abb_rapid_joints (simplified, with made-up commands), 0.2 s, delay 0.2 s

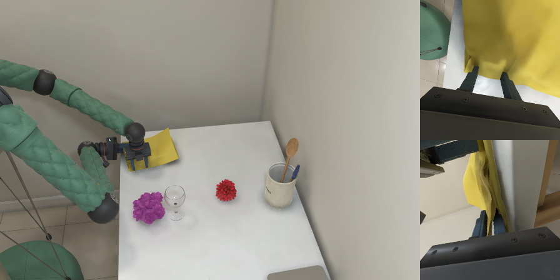R joints 16 33 -66 101 -50 -94 -164, 639 -221 23, 80 -58 -18, -12 14 -98, 14. L joints 53 -5 -94 75 -126 81 -41, 577 -333 14, 0 0 -100, 81 -59 0, 49. Torso joints 859. Camera -340 -1418 1446, 59 44 -67, 60 -80 1
T_ROB_R: MoveAbsJ [16.2,33.1,-65.9,100.7,-50.3,-94.2,-164.4], v10, fine, tool0;
T_ROB_R: g_MoveTo 13.8;
T_ROB_L: MoveAbsJ [52.7,-5.4,-93.6,75.2,-126.5,81.2,-41.2], v10, fine, tool0;
T_ROB_L: g_MoveTo 49.2;
Set_torso [859.2];

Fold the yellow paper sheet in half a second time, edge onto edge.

T_ROB_R: MoveAbsJ [14.4,32.2,-67.3,103.9,-52.8,-97.9,-166.1], v150, fine, tool0;
T_ROB_L: MoveAbsJ [52.5,-5.3,-93.8,75.0,-126.8,80.8,-41.2], v20, fine, tool0;
T_ROB_L: g_MoveTo 49.8;
